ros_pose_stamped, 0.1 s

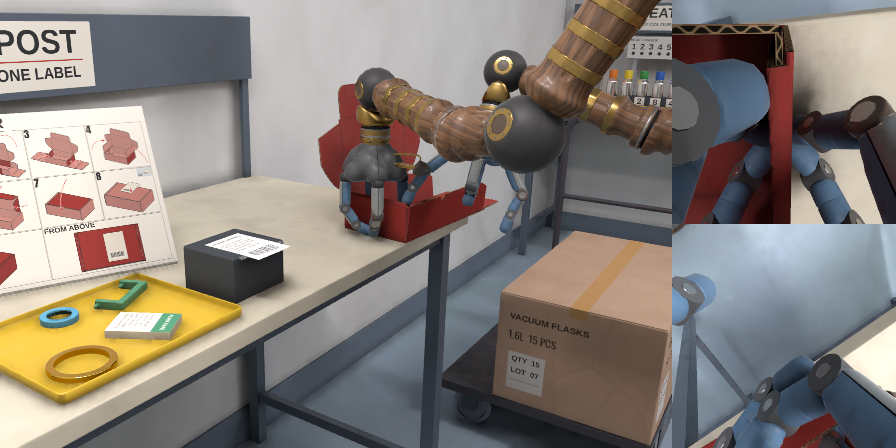R 481 59 917, 6 38 -92, 93 32 19, 172, tips 0 -80 179, -25 0 112, -2 112 178, 17 0 147. L 660 105 861, 1 0 -100, -64 77 0, 9, tips 0 13 172, 15 -3 170, 4 -15 170, -11 2 172. Base. Camera -36 1197 1264, 56 -78 -29, -81 -59 0
right_pose: {position: {x: 0.4813, y: 0.0593, z: 0.9167}, orientation: {x: -0.557, y: -0.807, z: -0.178, w: 0.086}}
right_gripper: {position: 0.1718}
right_thumb: {thumb_x: 0.0000, thumb_y: -0.0795, thumb_z: 0.1789}
right_index: {index_x: -0.0253, index_y: 0.0000, index_z: 0.1120}
right_middle: {middle_x: -0.0016, middle_y: 0.1119, middle_z: 0.1776}
right_ring: {ring_x: 0.0165, ring_y: 0.0000, ring_z: 0.1466}
left_pose: {position: {x: 0.6599, y: 0.1049, z: 0.8614}, orientation: {x: -0.342, y: 0.940, z: -0.001, w: 0.003}}
left_gripper: {position: 0.0085}
left_thumb: {thumb_x: 0.0000, thumb_y: 0.0135, thumb_z: 0.1720}
left_index: {index_x: 0.0152, index_y: -0.0035, index_z: 0.1700}
left_middle: {middle_x: 0.0039, middle_y: -0.0146, middle_z: 0.1700}
left_ring: {ring_x: -0.0114, ring_y: 0.0024, ring_z: 0.1720}
base: {forward: 0.0000, left: 0.0000, turn_left: 0.000}

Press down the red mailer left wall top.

right_pose: {position: {x: 0.4773, y: 0.0577, z: 0.9031}, orientation: {x: -0.569, y: -0.803, z: -0.143, w: 0.108}}
right_gripper: {position: 0.1636}
right_thumb: {thumb_x: 0.0000, thumb_y: -0.0803, thumb_z: 0.1793}
right_index: {index_x: -0.0258, index_y: 0.0000, index_z: 0.1133}
right_middle: {middle_x: -0.0090, middle_y: 0.1040, middle_z: 0.1804}
right_ring: {ring_x: 0.0203, ring_y: 0.0000, ring_z: 0.1420}
left_pose: {position: {x: 0.6585, y: 0.1054, z: 0.8535}, orientation: {x: -0.343, y: 0.939, z: 0.001, w: 0.001}}
left_gripper: {position: 0.0000}
left_thumb: {thumb_x: 0.0000, thumb_y: 0.0010, thumb_z: 0.1641}
left_index: {index_x: -0.0025, index_y: 0.0003, index_z: 0.1590}
left_middle: {middle_x: 0.0002, middle_y: 0.0033, middle_z: 0.1590}
left_ring: {ring_x: 0.0105, ring_y: -0.0001, ring_z: 0.1561}
base: {forward: 0.0001, left: 0.0001, turn_left: 0.000}
